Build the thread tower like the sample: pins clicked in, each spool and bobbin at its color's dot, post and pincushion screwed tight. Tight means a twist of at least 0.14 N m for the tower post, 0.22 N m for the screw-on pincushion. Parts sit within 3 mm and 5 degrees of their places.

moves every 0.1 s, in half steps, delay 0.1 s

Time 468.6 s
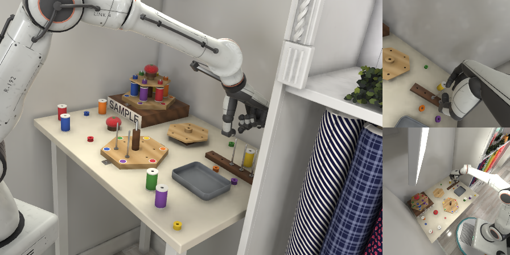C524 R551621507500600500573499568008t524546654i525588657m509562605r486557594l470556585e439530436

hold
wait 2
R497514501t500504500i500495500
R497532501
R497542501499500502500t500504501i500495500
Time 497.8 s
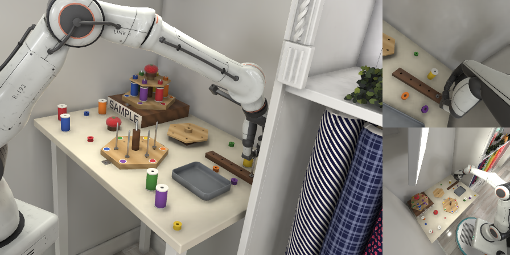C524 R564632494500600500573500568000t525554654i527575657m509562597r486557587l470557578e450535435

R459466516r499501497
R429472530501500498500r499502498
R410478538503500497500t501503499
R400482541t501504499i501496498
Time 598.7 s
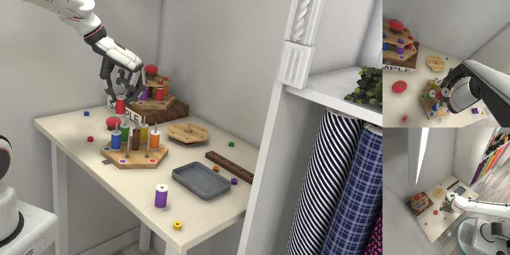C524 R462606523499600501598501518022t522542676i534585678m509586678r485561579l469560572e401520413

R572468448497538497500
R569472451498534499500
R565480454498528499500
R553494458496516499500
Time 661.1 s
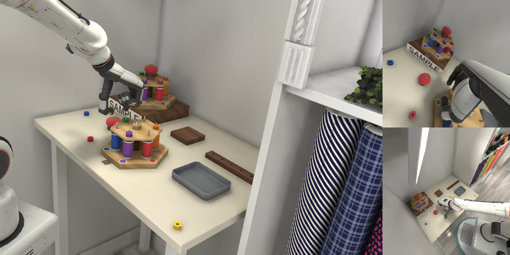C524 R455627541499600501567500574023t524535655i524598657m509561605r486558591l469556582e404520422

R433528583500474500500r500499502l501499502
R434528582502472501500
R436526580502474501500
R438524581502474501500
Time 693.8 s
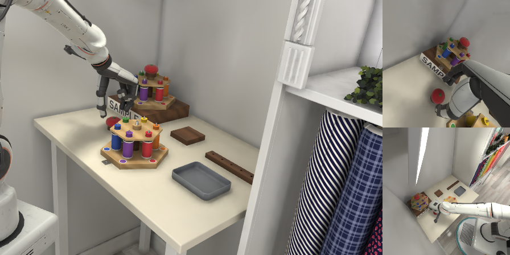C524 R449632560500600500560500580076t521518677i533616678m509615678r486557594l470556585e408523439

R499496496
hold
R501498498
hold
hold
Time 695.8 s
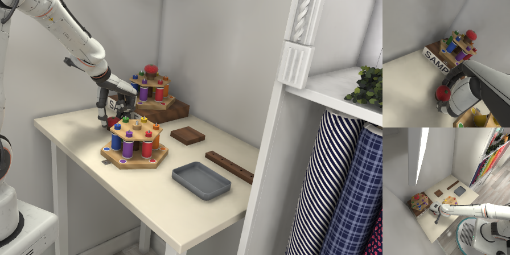C524 R449642560500600500560500580052t521527677i533600678m509600678r486557594l470556585e409524444

Rt501517498i500495499m500493498r500500496l501500496
Rt501517497i499493499m500492498r500500496l501501496
R501494498i499492499m500491498r500500496l501501496
R501480498500496500500t501516497r500500496l501501496
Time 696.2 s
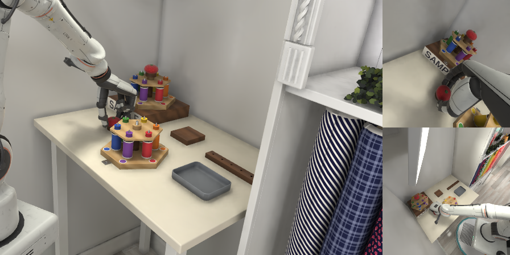C524 R449642560500600500560500580048t521530676i534600678m509600678r486557589l470556581e409524443

R501464498500490500500r500500496
R504448495500482500500r499501496l500501497
R505438491500474500500r499501496l500501497
R508432488500470500500
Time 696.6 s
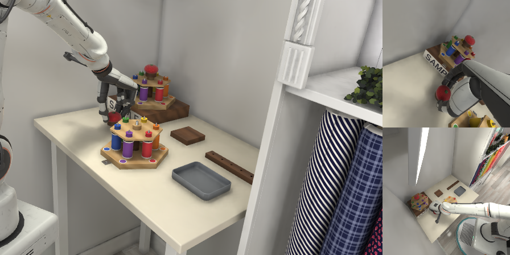C524 R449634559500600499552500585048t521530676i534600678m509600678r486558584l470558576e409522438

R511436480500470500500t502516497r500501497l500501497
R514442475499472502500
R519446466499470502500
R524448457499468502500r499502499l500501499
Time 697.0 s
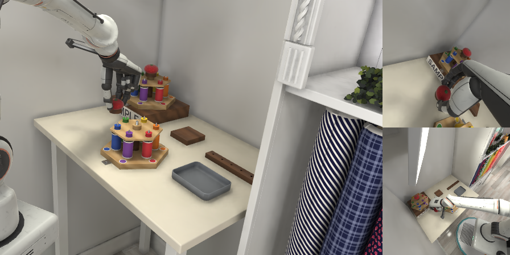C524 R451620555501600499531500595048t522530676i534600678m509599678r486558581l469559573e408521430

R529454449499466502500
R534460442499464502500
R538470435499464502500r500502499
R539476433497464501500
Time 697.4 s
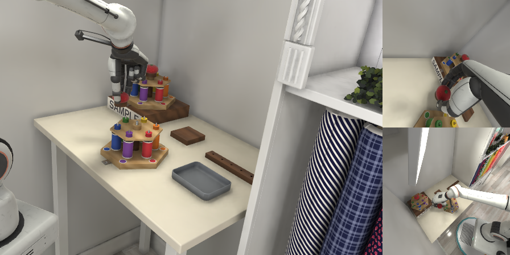C524 R458611544501600500505500600048t522530676i534600678m509599678r485560580l469560572e407520425

R539480431497464501500
R539482431497464501500
R539486431497464501500
R539492433497464501500
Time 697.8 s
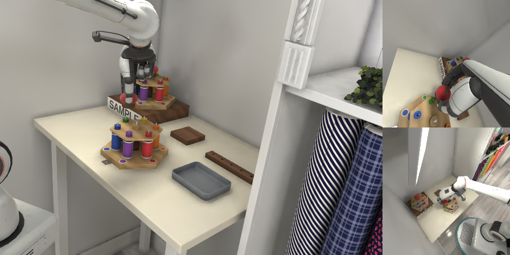C524 R467606529501600501477499597048t522530676i534600678m509599678r486561579l469560572e408520424

R534504442495474503500
R526514452495486503500
R516518469
R507520485
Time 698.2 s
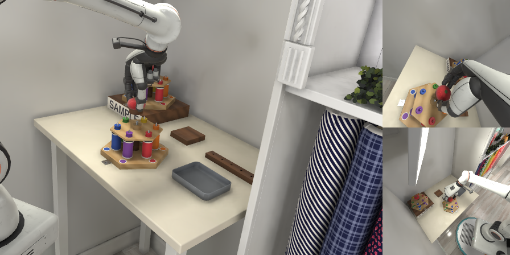C524 R473607518500600501461499592048t522530676i534600678m509599678r486561579l469560572e411521425

R502514494
hold
R499500497498500499500
hold
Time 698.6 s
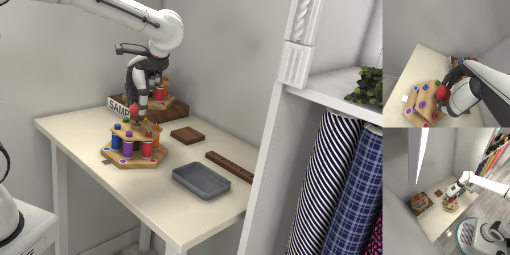C524 R474610517500600500461500592048t522530676i534600678m509599678r486561579l469560572e412521426

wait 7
R500498500
hold
hold
R499504502502500501500
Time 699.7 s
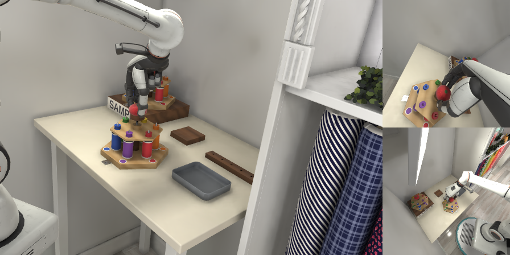C524 R474610517500600499461501592048t522530676i534600678m509599678r486561579l469560572e412521426

R499510504
R499512502501500503500
R500512500
R501512498
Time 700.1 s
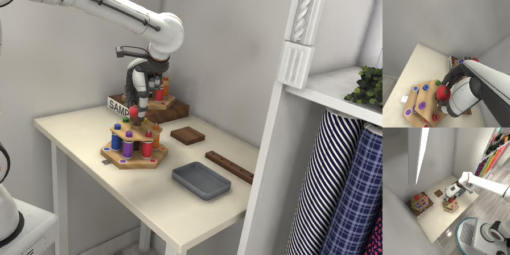C524 R474612518499600500461499592048t522530676i534600678m509599678r486561579l469560572e413521427

R499510497
R499512497
R499514497
hold
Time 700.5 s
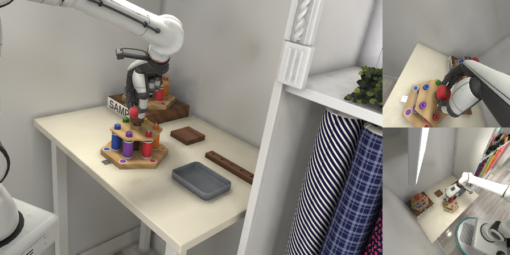C524 R474613518499600501462499592048t522530676i534600678m509599678r486561579l469560572e413521427

hold
R500508500
R500502500
R498502499
hold
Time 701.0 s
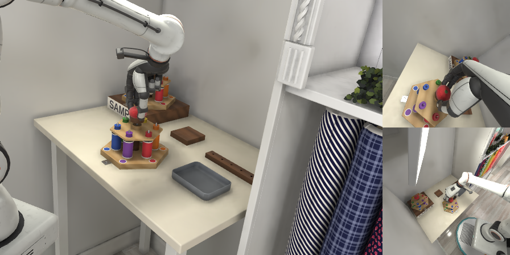C524 R474613518499600500461499592048t522530676i534600678m509599678r486561579l469560572e413521427

R497502497
hold
hold
R499504496
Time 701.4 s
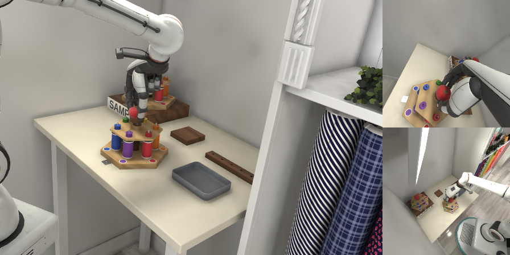C524 R474612518499600500461499592048t522530676i534600678m509599678r486561579l469560572e413521427

R501504496
R503502497
R503502499
hold
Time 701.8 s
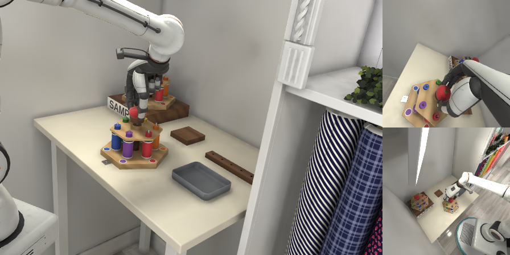C524 R474612518499600501461499592048t522530676i534600678m509599678r486561579l469560572e413521427

R500502500
R497504501
R498506499
R499508497
R499510497
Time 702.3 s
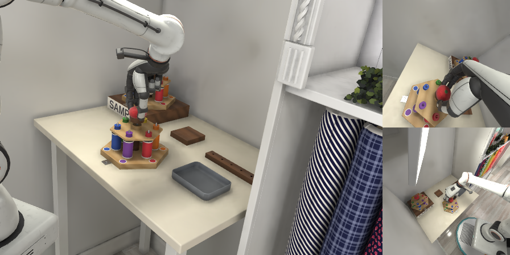C524 R474613518499600500461499592048t522530676i534600678m509599678r486561579l469560572e413521427

R499514497
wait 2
R500508500
R501502503
R497502501
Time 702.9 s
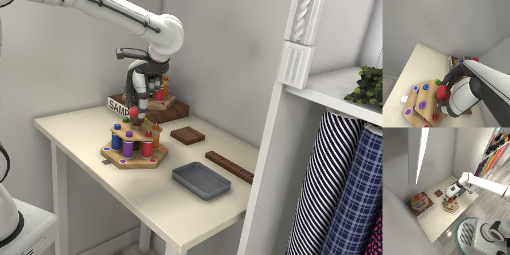C524 R474613518499600500461499592048t523530676i534600678m509599678r486561579l469560572e413521427

R494502500
R494502498
R496502494
R498502493
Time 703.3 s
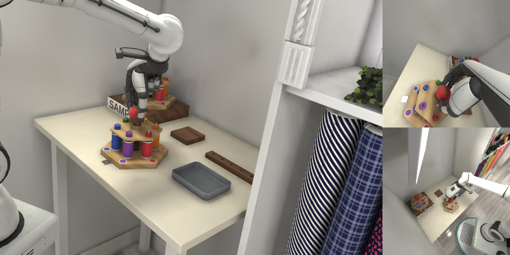C524 R474613518499600500461499592048t522530676i534599678m509599678r486561579l469560572e413521427

R500504494
R504502495
R506502496
R506502500
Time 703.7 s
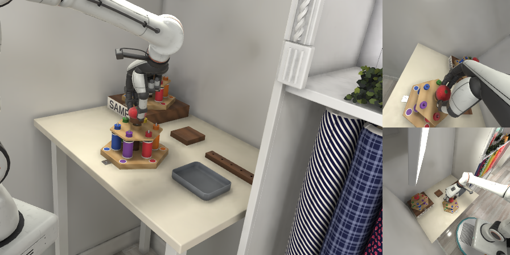C524 R474613517499600500461499592048t522530676i534600678m509599678r486561579l469560572e413521427

R503500505
R498500506
hold
R497500501
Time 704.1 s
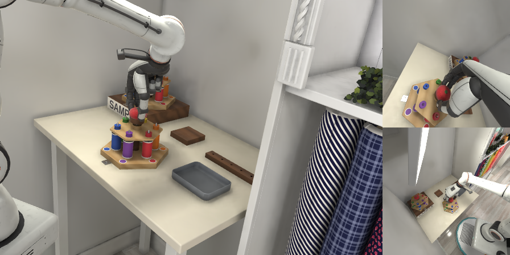C524 R474613518499600500461500592048t523530676i534599678m509599678r486561579l469560572e414521427

R496504499
R497506497
R499506497
R498504499
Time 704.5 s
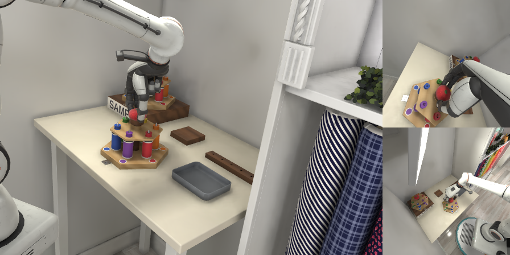C524 R474614517499600500461499592048t523530676i534599678m509599678r486561579l469560572e414521427

hold
hold
R498502499501512498500
R499502497499526497500t500517497i499492498m500493498
R499502497500544500500
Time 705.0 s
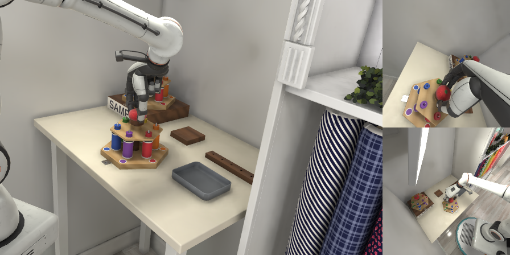C524 R474614517500600500467500594048t522530676i534599678m509599678r486561579l469560572e411521425

R499502497500560500500
R499502497501566498500
R499502497501558498500
R499502497501550498500
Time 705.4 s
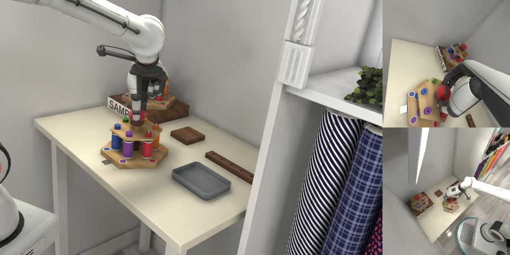C524 R474614517499600499504501600048t521530676i534599678m509599678r486561579l469560572e403520419

R501502498501546498500
R499504497501544498500
R499504497501542498500
R499502497501542498500
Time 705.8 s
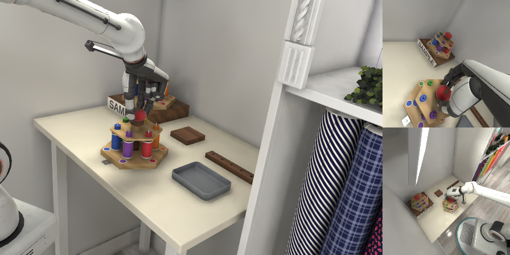C524 R474614517499600500543501590048t521530676i534599678m509600678r486561579l469560572e396520412

R501502498500542500500
R499502497500540500500
R499502497499540497500
R499504497499540497500t503516497m500491497
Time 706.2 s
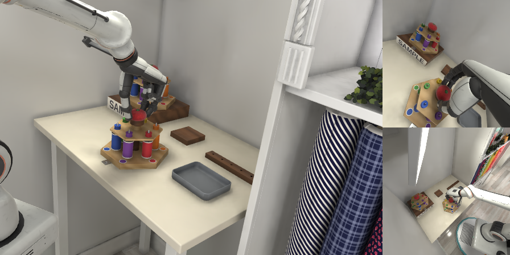C524 R474614517499600500566501575048t521530676i534600678m509600678r486561579l469560572e396521410

R499504497500544500500
R499504497499550502500
R501502498498554499500
R501502498498556499500
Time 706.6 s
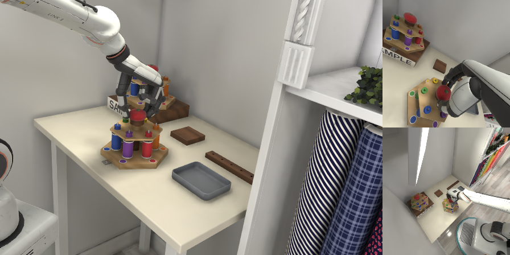C524 R474614517499600501587501549048t522531676i534600678m509600678r486561579l469560572e397521410

R501502498498570499500
R501502498498590499500
R501502498498600499500
R501502496497602501500
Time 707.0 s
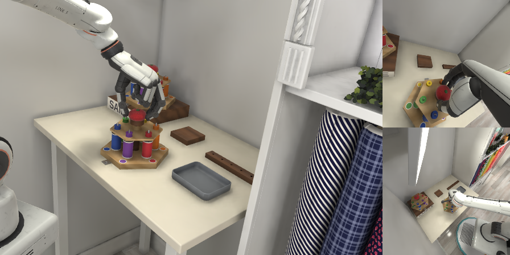C524 R474614517500600501600500497048t523530676i534600678m509599678r486561579l469560572e403520420

R501500496496602501500
R501500496496604501500
R501500498497608501500
R501500496497606501500t500517497i498492498m500493498
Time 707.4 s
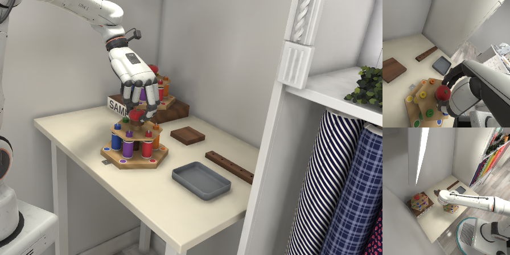C524 R474615517500600501568501427048t523530676i534599678m509599678r486561579l469560572e411524442

R501500496497608501500
R501498496499606502500
R499498496499606502500
R499500497499608502500
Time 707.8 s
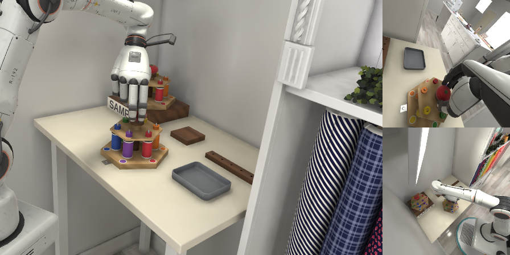C524 R474615517501600501485501401048t521530677i533599678m509599678r486561579l469560572e426534460

R499500497501604503500
R499498497501596503500
R499498497501588503500
R499500497502576501500
